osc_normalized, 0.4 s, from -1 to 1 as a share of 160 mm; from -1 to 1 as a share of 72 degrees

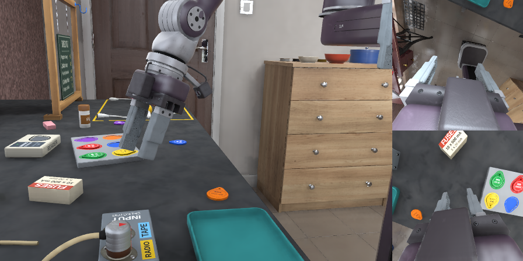R 637 32 50, 37 13 -92, 46 -89 6, 44. L 361 289 203, 0 0 -100, 0 -100 0, 94. Camera 704 541 207, -30 -92 -24, -95 31 2

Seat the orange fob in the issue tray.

[-0.400, 0.508, -0.034, -0.029, 0.072, 0.269, 0.07, 0.000, 0.002, 0.000, 0.000, 0.000, 0.000, -1.00]
